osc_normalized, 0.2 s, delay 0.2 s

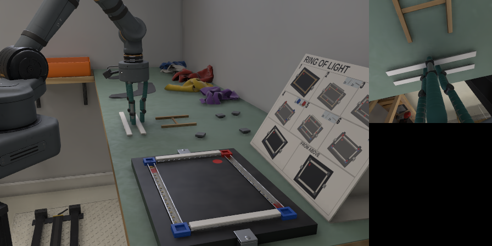R 535 -9 19, 1 0 -100, -26 -97 0, 27. Base. Camera -425 -749 381, 83 47 -30, 50 -87 0

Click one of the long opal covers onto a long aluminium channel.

[-0.049, -0.092, 0.200, 0.000, 0.000, 0.000, 0.71, 0.000, 0.000, 0.000]
